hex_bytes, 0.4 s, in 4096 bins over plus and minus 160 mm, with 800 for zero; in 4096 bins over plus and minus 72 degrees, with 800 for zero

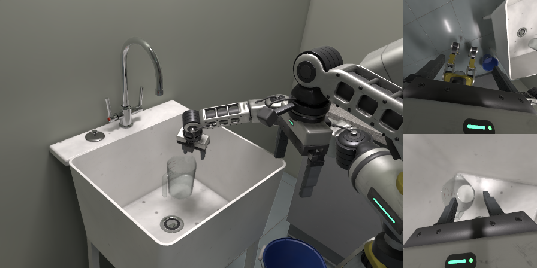R 31 829 1186, 9 91 40, 93 7 -36, 60. L 203 428 576, 0 100 0, -21 0 98, 110. Camera 1604, 4 53 85, 100 -7 0

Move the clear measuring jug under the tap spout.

7AD8299237F2802820749800800800800800800000
